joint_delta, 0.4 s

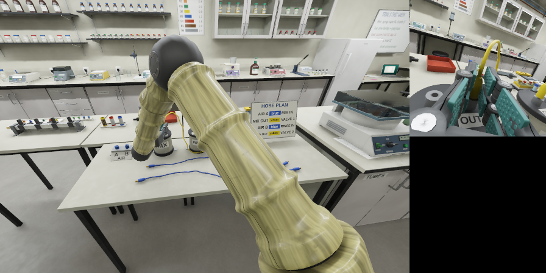R joints 127 -12 18 93 -125 -76 -31, 949 -84 171, 84 -55 1, -55 -84 0, 14. Torso joints 569. Base. Head -20 32. Camera 135 -32 599, 79 -30 -53, -35 -94 0

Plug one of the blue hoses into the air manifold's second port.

R501498499502499497504518 B500500500 E500500
